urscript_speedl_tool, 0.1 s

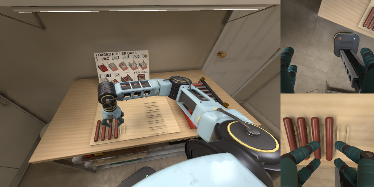R -141 470 242, -8 100 -1, 99 8 14, 25, tips 19 -21 131, 19 21 131, -19 21 131, -19 -21 131. L -439 173 19, 0 100 0, 88 0 48, 112, tips 19 66 131, 19 -66 131, -19 -66 131, -19 66 131. Base. Head -28 46. Camera 560, 0 72 70, 100 0 0

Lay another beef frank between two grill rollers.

speedl(in_tool([-0.003, 0.010, 0.062, 0.00, 0.00, 0.00]), a=5) # right
rq_move(198) # right
set_thumb([0.000, 0.000, 0.000]) # right
set_index([0.000, 0.000, 0.000]) # right
set_middle([0.000, -0.010, -0.005]) # right
set_ring([0.000, 0.009, -0.005]) # right
speedl(in_tool([0.000, 0.000, 0.000, 0.00, 0.00, 0.00]), a=5) # left
rq_move(0) # left
set_thumb([0.000, 0.000, 0.000]) # left
set_index([0.000, 0.000, 0.000]) # left
set_middle([0.000, 0.000, 0.000]) # left
set_ring([0.000, 0.000, 0.000]) # left
set_base([0.000, 0.000, 0.00])
set_head([0.00, 0.00])
